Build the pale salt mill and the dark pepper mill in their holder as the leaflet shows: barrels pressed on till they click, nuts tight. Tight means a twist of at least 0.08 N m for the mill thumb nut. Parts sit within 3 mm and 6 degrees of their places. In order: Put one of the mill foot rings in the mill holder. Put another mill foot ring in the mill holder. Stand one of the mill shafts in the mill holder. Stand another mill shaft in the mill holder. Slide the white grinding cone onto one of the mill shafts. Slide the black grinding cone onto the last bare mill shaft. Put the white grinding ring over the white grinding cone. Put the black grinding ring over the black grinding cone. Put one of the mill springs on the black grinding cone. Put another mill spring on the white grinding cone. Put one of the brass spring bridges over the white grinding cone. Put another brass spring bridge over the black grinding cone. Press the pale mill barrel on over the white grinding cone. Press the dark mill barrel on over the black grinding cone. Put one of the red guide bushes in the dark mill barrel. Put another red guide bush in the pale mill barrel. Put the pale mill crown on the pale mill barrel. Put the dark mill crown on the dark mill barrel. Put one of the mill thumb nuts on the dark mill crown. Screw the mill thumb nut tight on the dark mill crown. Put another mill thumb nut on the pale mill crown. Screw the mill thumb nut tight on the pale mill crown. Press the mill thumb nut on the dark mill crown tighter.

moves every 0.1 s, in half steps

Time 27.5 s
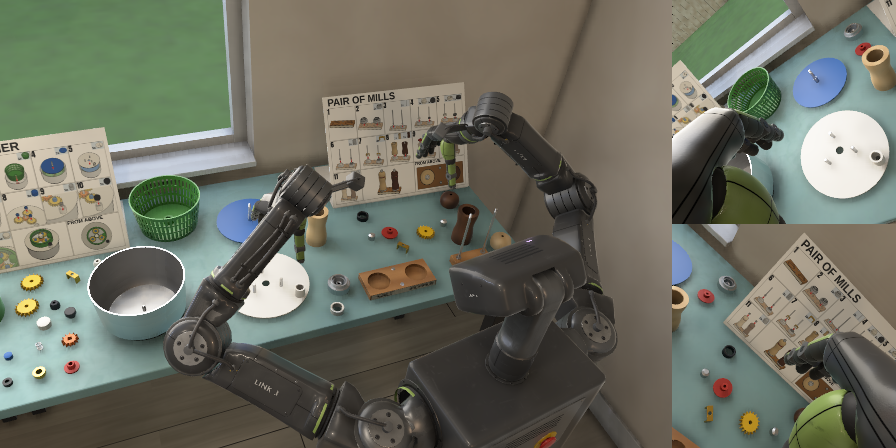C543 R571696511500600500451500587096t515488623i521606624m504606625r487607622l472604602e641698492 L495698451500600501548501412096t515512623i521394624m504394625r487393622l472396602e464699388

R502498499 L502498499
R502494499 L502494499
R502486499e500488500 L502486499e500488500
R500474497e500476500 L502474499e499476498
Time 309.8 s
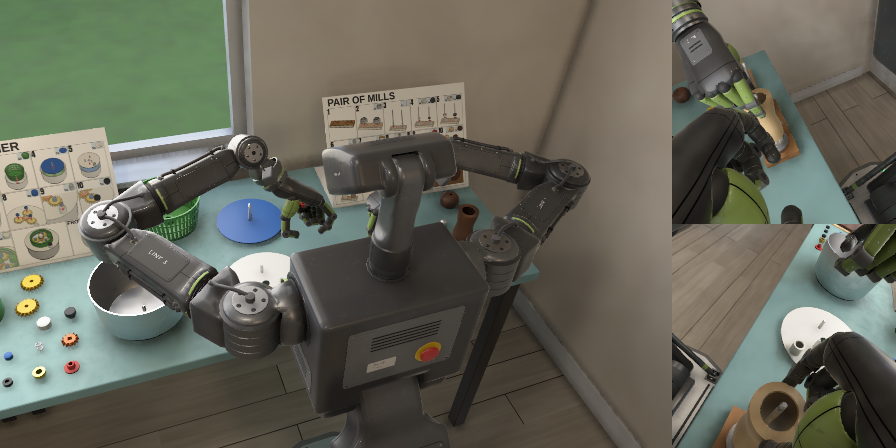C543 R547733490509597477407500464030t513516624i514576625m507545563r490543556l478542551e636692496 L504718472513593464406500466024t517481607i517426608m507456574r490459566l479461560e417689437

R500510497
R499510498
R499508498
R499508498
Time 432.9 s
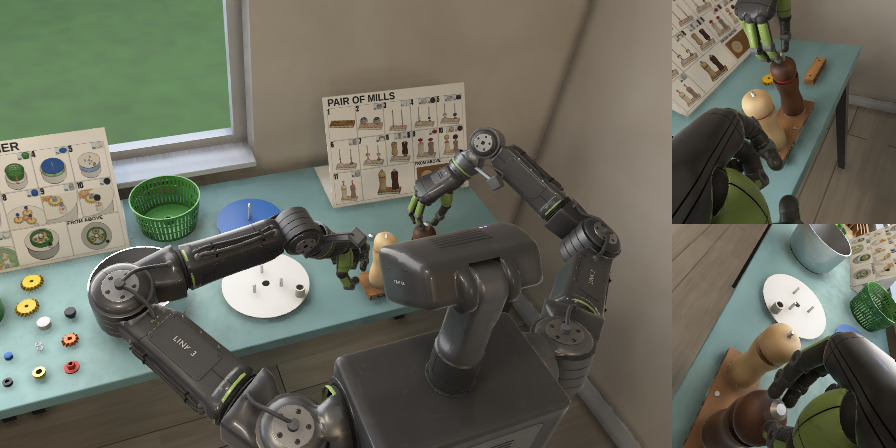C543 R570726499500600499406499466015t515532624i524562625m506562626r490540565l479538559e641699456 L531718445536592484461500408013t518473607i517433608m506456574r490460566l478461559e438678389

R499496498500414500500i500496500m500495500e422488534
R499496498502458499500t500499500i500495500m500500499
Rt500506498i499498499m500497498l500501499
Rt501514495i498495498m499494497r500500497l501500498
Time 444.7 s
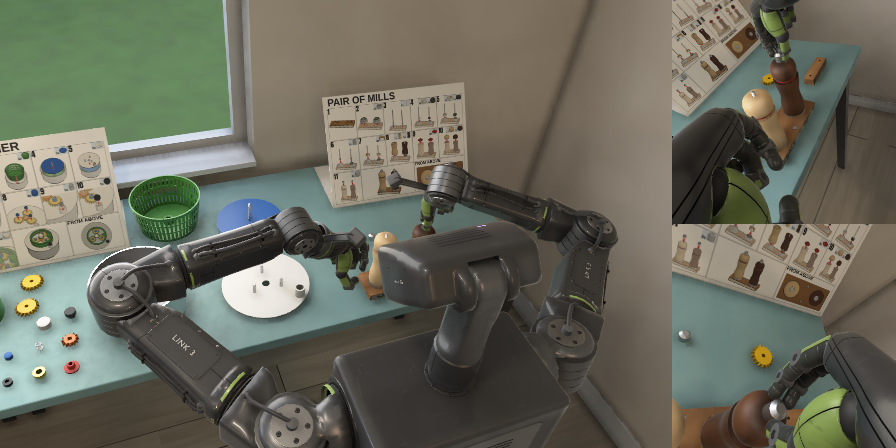C543 R570727499499600500509500600015t513532624i524562624m507561624r490543556l478542551e639695458 L531718445536592484461500408013t518473607i517433608m506456574r490460566l478461559e438678389

R502496496500392500500i500498500
R502496496500392500500
R502496499500396500500e548498467
R500498500500402503500
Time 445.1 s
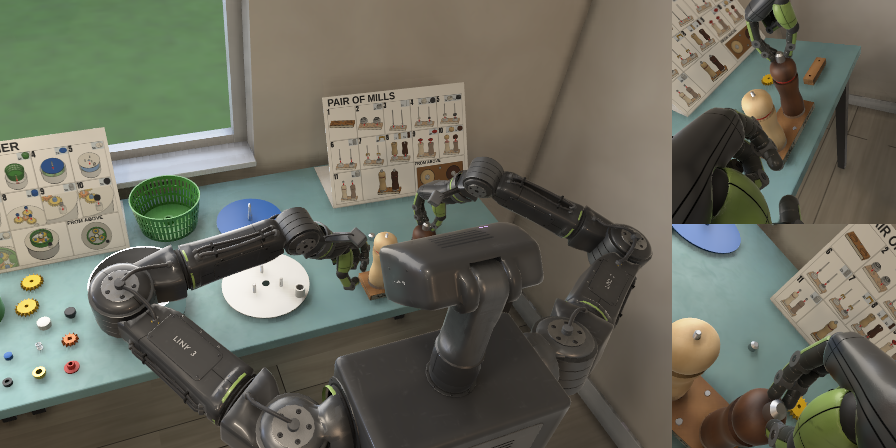C543 R570727499501600500436501577014t513532624i524561625m507561624r490543556l478542551e652695450 L531718445536592484461500408013t518473607i517433608m506456574r490460566l478461559e438678389

R500496500500406503500
R499496498501406502500
R499496498501404502500
R499498498500400500500
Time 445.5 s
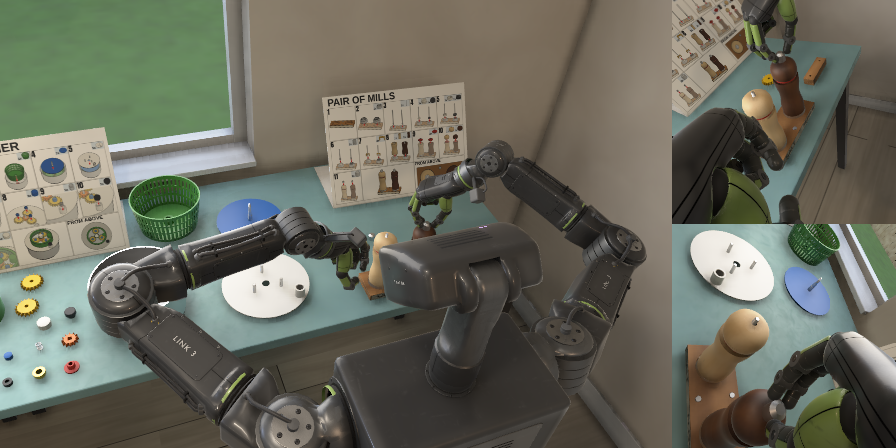C543 R570726499500600500401500516014t513532624i524561625m507562624r490543556l478542551e651697451 L531718445536592484461500408013t518473607i517433608m506456574r490460566l478461559e438678389

R499498498500394500500t502503501i500497501m499497501r500498510l501497509
R499498498500390500500t502498501i500502501
R499496498500394500500m500496501
R497496497500434500500t501504499i499498499m500500499l500500502e436490529
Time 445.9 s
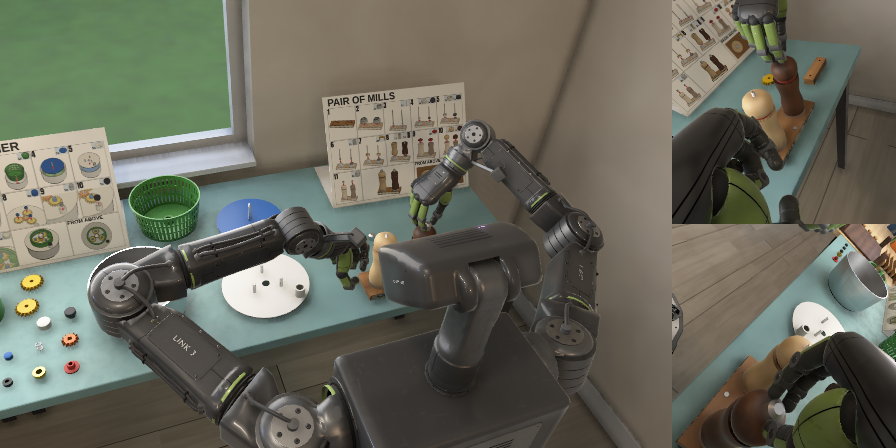C543 R570726499499600500414499449014t515531625i524562626m506559625r490540565l479539559e634698460 L531718445536592484461500408013t518473607i517433608m506456574r490460566l478461559e438678389

Rt501512497i499493498m500497498r500500499l500500498
R503498497t502518494i499490497m499495496r500500497
R503500497t501513496i499492498m500496498l501500497
Rr500500497l501501497
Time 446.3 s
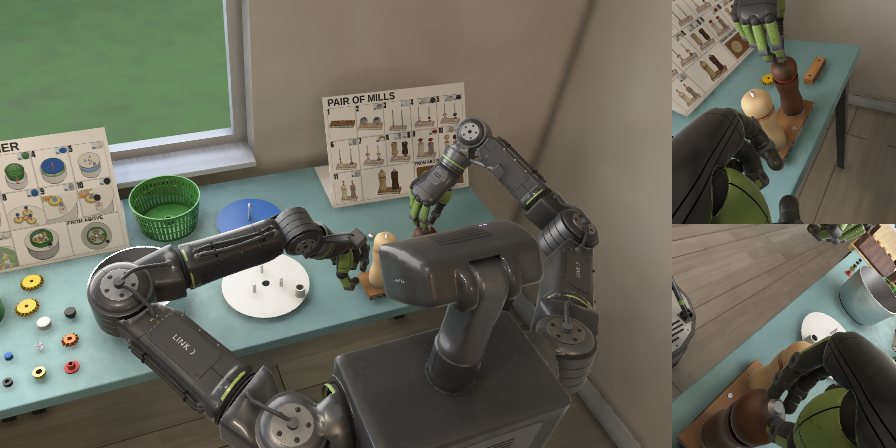C543 R570726499499600500420499441009t514535624i524561626m506557623r490540563l479539557e632698461 L531718444536592484461500408013t518473607i517433608m506456574r490460566l478461559e438677389

Ri498491497r500500497
Rt502511497i498490497l501501498
Rr500500497l500500498
hold
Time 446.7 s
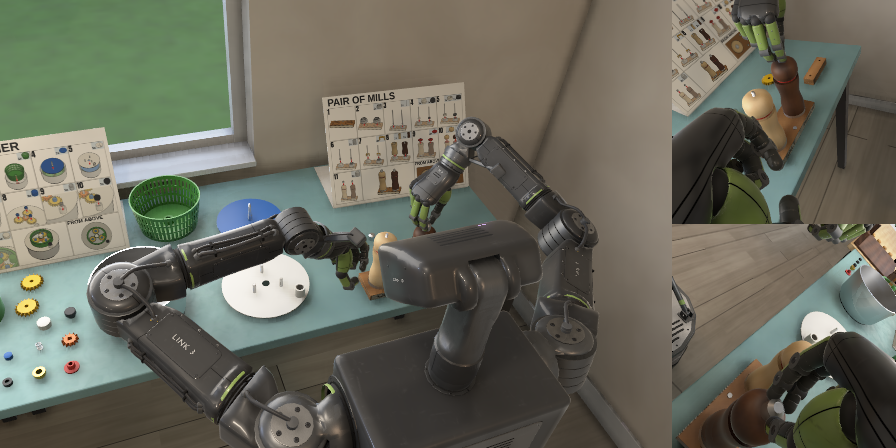C543 R570726499500600500419500441009t514535624i524561626m506557624r490541560l479540554e631698461 L531718445536592484461500408013t518473607i517433608m506456574r490460566l478461559e438677389

R500502497500498500500t503512496i498491497r500501497l500500498
R500506497500506500500
R500508497502546499500t503513496r500501498l500501498
R500506497502590499500t503515495i498490496m500497499e579504464
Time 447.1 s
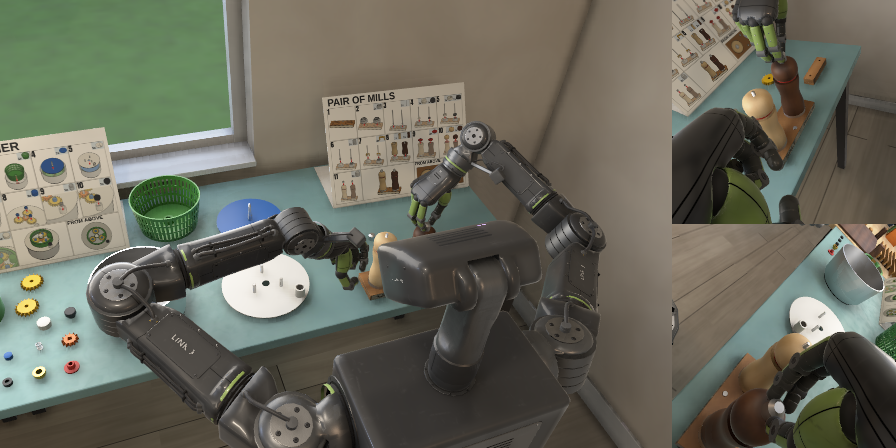C543 R570727499500600501408500461009t513535624i524560625m506557623r490541557l479541552e635698459 L531718445536592484461500408013t518473607i517433608m506456574r490460566l478461559e438677389

R503506497500608500500t504517494i498489496m499495498r499501499
R502504496500608503500l500501499
R499502496501604502500t506515495m500496499
R497502497500598500500r500501499
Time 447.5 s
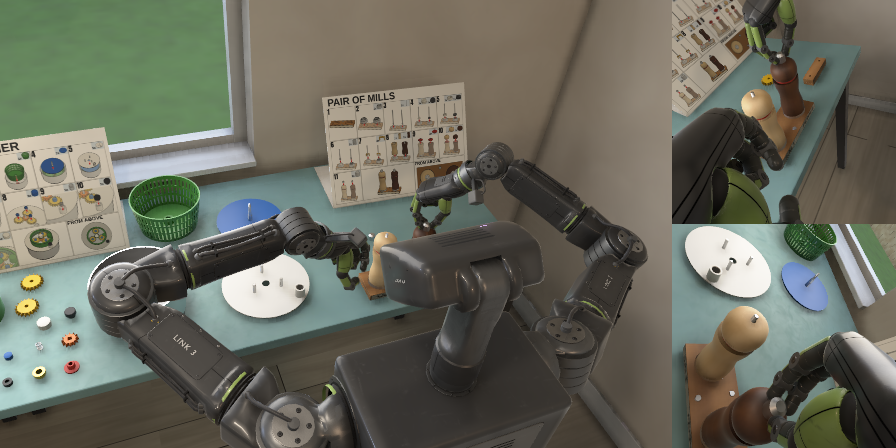C543 R570727499500600500407500537007t513536623i524560625m506556623r490542556l478542551e651698450 L531718445536592484461500408013t518473607i517433608m506456574r490460566l478461559e438678389

R497502497501596502500
R497504497501594502500
R497504497500596500500e486506511
R497504497500604500500
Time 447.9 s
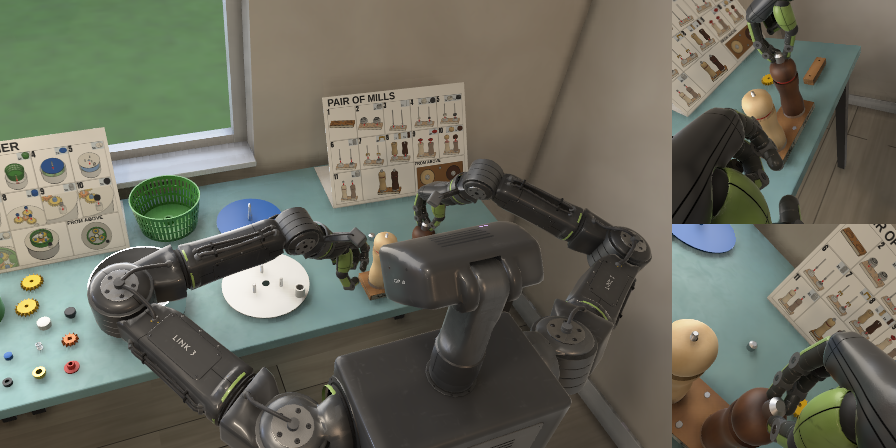C543 R570727499499600499454500589007t513536623i524560625m506556624r490543556l478542551e652697450 L531718445536592484461500408013t518473607i517433608m506456574r490460566l478461559e438678389

R497504497502612499500
R496504498502614499500e421494549
R497502500502604499500t505511496i498492497m500498499
R499500498500564497500t501503499i499498499m500499500
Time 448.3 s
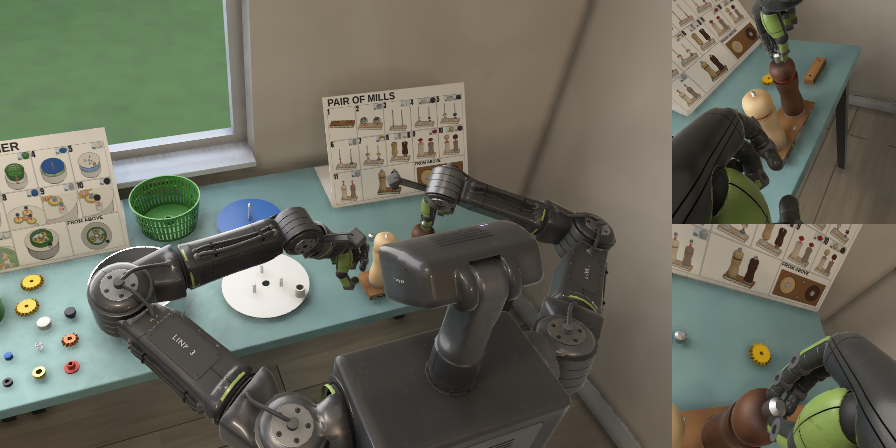C543 R570727499499600501528500596007t513536623i524560625m506555623r490543556l478542551e638696458 L531718445536592484461500408013t518473607i517433608m506456574r490460566l478461559e438677389

R500498497t500499500i500501500m500502500
R502494496t500497500i500503500m500504500e497486503
R500492497500494500500t500499500i500501500m500502500e504484499
R500492497500466500500t500498500i500502500m500503500e528492487
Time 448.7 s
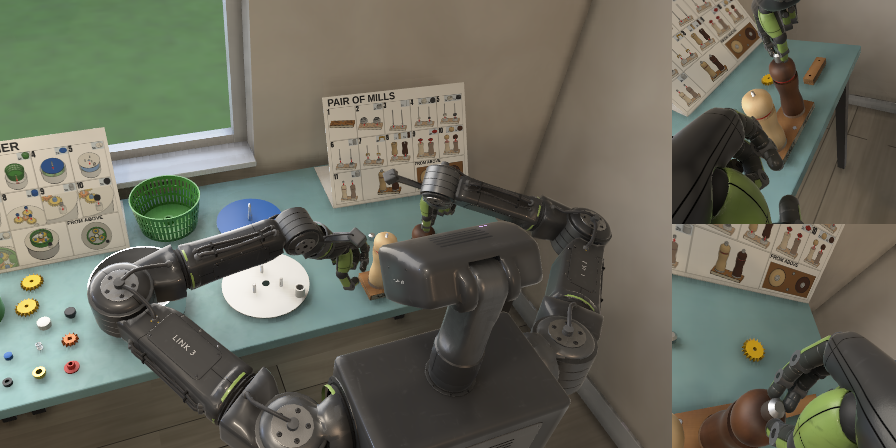C543 R570727499499600500527500596013t513533623i524563625m506558624r490543556l478542551e636694459 L531718445536592484461500408013t518473607i517433608m506456574r490460566l478461559e438678389

R500494497500436500500t501495500i500503500m500506501r500499502l500499502e551498474
R500496497500424500500t502494500m500507501r500499504l500499503
R500496497500424500500t502495501m500506501r500497505l501497504
R500498497501422502500t501498501m500503501r500499506l501498505
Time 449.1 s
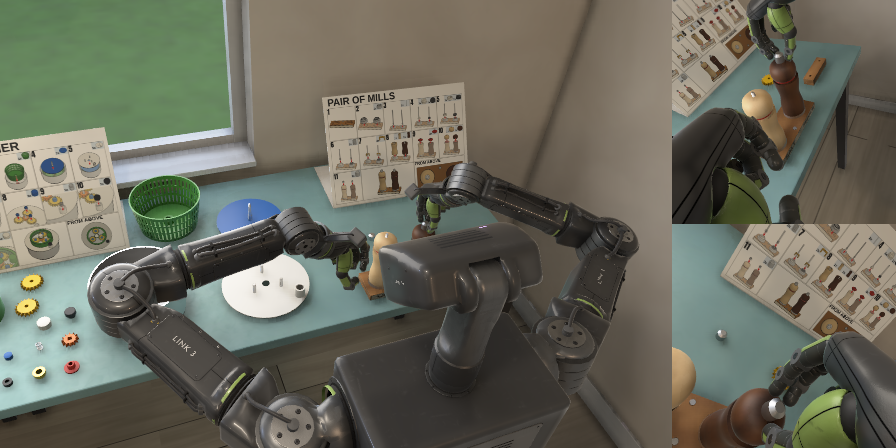C543 R570726499500600500472500596023t515527624i524566625m506565625r490540560l478540554e647695453 L531718445536592484461500408013t518473607i517433608m506456574r490460566l478461559e438678389

R500496500501430502500l500500503
R500496500501458502500i500501500r500500504l500500503
R499496498l500500503
Rr500500502
